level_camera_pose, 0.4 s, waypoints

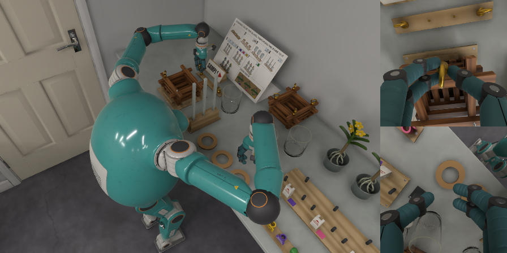R 245 971 619, 0 100 -1, -97 0 23, 25, tips 0 -22 146, 12 21 147, -12 20 146. L 65 1034 1244, 0 100 0, 35 0 -94, 6, tips 0 14 145, 12 -12 147, -12 -7 146. Base. Camera 1178, 1 78 63, 100 -1 0
R561743405500600499403500523025t500500500i500500500m500500500 L516758561500600500535500406006t500500500i500500500m500500500 B500500500

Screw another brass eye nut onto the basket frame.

Rt500501500 L511758554499600499582500443000t500494498i500506498m500502499
